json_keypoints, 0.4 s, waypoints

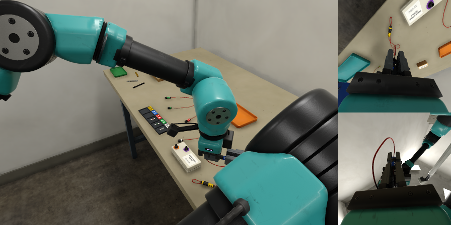R 580 -300 155, -22 98 2, -94 -21 -27, 9. L 571 -253 152, 18 2 -98, 96 22 18, 11. Camera 165 -393 600, 67 45 -59, 54 -84 -4
{"right": {"points": [606.4, -416.7, 152.5, 593.6, -296.7, 158.7, 566.3, -302.7, 150.8]}, "left": {"points": [549.7, -254.8, 269.7, 585.9, -249.3, 154.4, 556.4, -256.0, 148.9]}}

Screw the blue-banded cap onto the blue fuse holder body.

{"right": {"points": [613.5, -414.9, 152.4, 597.2, -295.6, 149.0, 580.3, -299.3, 159.1]}, "left": {"points": [549.6, -255.7, 269.6, 580.6, -250.5, 153.4, 561.5, -254.8, 149.8]}}
